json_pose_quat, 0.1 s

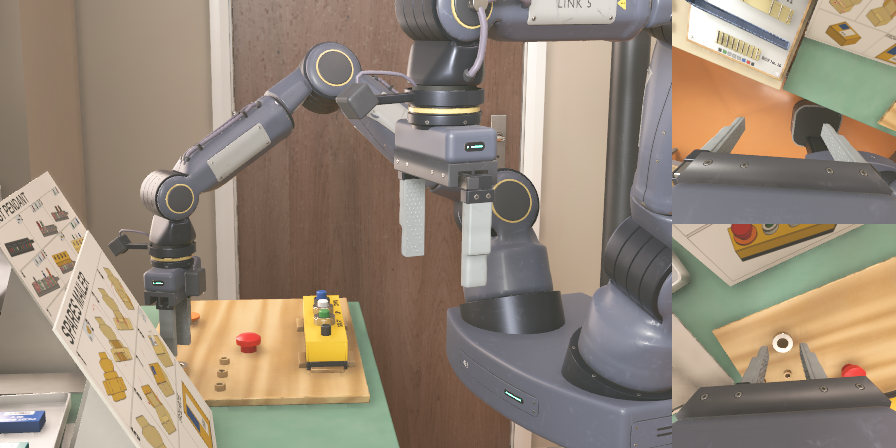R 574 -244 60, -1 0 -100, -56 -83 1, 44. L 450 369 317, 0 0 -100, 0 -100 0, 110. Base. Camera 841 1131 523, -35 -92 -20, -93 36 0
{"right": {"position": [0.574, -0.244, 0.060], "rotation": [0.001, 0.957, -0.290, -0.005], "gripper": 0.044}, "left": {"position": [0.450, 0.369, 0.317], "rotation": [0.000, 1.000, 0.000, -0.001], "gripper": 0.110}, "base": [0.000, 0.000, 0.000]}

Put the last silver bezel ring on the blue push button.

{"right": {"position": [0.576, -0.244, 0.053], "rotation": [0.000, 0.958, -0.285, -0.001]}, "left": {"position": [0.449, 0.369, 0.317], "rotation": [0.001, 1.000, 0.000, -0.002]}}
